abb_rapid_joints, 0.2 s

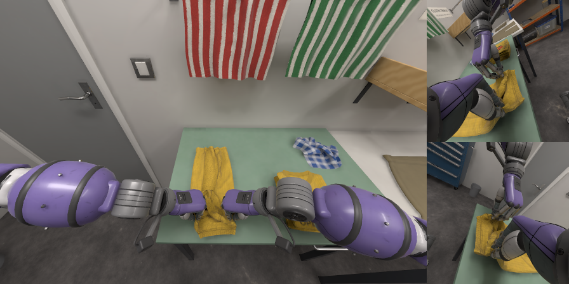R joints 52 56 -65 135 47 -54 4, 304 -60 874, 1 3 -100, 38 92 4, 0, tips 16 38 126, 22 51 126, 4 53 126, -13 47 121. L joints 97 54 -115 135 35 -36 33, 305 55 874, 1 -3 -100, -37 93 -3, 0, tips 16 -37 126, 22 -51 126, 5 -50 125, -13 -47 122. Torso joints 468. Base. Head 0 45. Camera 150 0 1359, 71 0 -71, 0 -100 0
T_ROB_R: MoveAbsJ [51.7,55.5,-64.8,135.3,46.8,-53.6,4.4], vmax, fine, tool0;
T_ROB_R: g_MoveTo 0.0;
T_ROB_R: Set_thumb [15.9,37.7,125.9];
T_ROB_R: Set_index [22.2,50.9,125.9];
T_ROB_R: Set_middle [4.0,52.5,126.4];
T_ROB_R: Set_ring [-12.7,47.3,121.2];
T_ROB_L: MoveAbsJ [96.6,54.3,-115.2,134.9,34.7,-36.2,33.4], vmax, fine, tool0;
T_ROB_L: g_MoveTo 0.0;
T_ROB_L: Set_thumb [15.6,-36.7,125.7];
T_ROB_L: Set_index [21.7,-51.1,125.9];
T_ROB_L: Set_middle [5.2,-50.4,125.3];
T_ROB_L: Set_ring [-12.7,-46.8,121.9];
Set_torso [468.5];
Set_base [0.0,0.0,0.0];
Set_head [-0.1,44.9];

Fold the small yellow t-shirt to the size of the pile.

T_ROB_R: MoveAbsJ [53.9,55.5,-63.6,135.0,49.7,-54.1,3.7], vmax, fine, tool0;
T_ROB_R: Set_thumb [19.5,77.8,104.2];
T_ROB_R: Set_index [18.1,28.3,115.0];
T_ROB_R: Set_middle [4.6,39.9,119.5];
T_ROB_R: Set_ring [-12.7,47.2,121.2];
T_ROB_L: MoveAbsJ [100.1,54.5,-115.4,134.4,39.5,-34.9,31.4], vmax, fine, tool0;
T_ROB_L: g_MoveTo 0.4;
T_ROB_L: Set_thumb [19.8,-77.3,105.0];
T_ROB_L: Set_index [18.3,-27.3,114.2];
T_ROB_L: Set_middle [4.7,-40.0,119.2];
T_ROB_L: Set_ring [-12.6,-46.6,121.9];
Set_base [-0.1,0.0,0.0];
